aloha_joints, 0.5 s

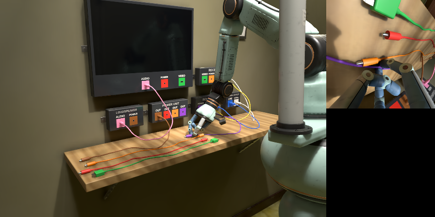R joints 10 49 116 -100 -37 17, 436 67 812, 13 56 -82, 20 79 58, 17, tips 0 28 102, 10 1 143, -10 1 143. Torso joints 312. Base. Camera -368 763 1171, 81 -54 -22, -56 -83 -1
[0.172, 0.853, 2.032, -1.744, -0.640, 0.298, 0.12, 0.000, 0.028, 0.102, 0.010, 0.001, 0.143, -0.010, 0.001, 0.143, 0.312, 0.000, 0.000, 0.000]

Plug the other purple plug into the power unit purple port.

[0.172, 0.855, 2.032, -1.743, -0.637, 0.296, 0.23, 0.000, 0.029, 0.102, 0.023, 0.010, 0.142, -0.023, 0.009, 0.141, 0.312, 0.000, 0.000, 0.000]
